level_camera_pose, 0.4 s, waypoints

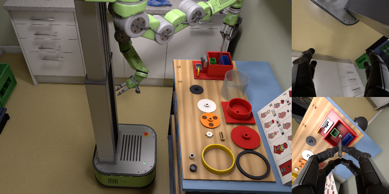R 467 821 1324, 0 100 0, 77 0 64, 4, tips 18 -10 146, 18 10 146, -18 5 145, -18 -5 145. L -119 1349 1448, -43 87 26, -82 -25 -51, 126, tips 18 74 147, 18 -74 147, -18 -74 147, -18 74 147. Base. Camera 1939, 1 70 71, 100 -1 0
R617705581500600500577500564004t500500500i500500500m500500500r500500500 L470837612457587526418475449126t500500500i500500500m500500500r500500500 B500500500

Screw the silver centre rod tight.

R613705580500600499598500480000t500514493i500479489m500481489r500519490
